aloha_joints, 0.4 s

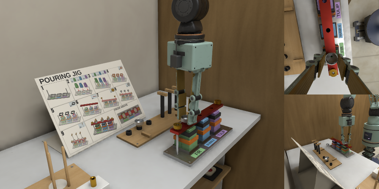R joints -8 37 116 0 27 113, 703 98 141, 0 0 -100, -97 26 0, 38. Torso joints 157. Camera 323 697 456, 66 -68 -32, -72 -69 -3
[-0.143, 0.644, 2.026, 0.007, 0.473, 1.966, 0.22, 0.157]

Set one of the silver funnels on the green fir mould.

[-0.143, 0.644, 2.025, 0.007, 0.474, 1.965, 0.31, 0.157]
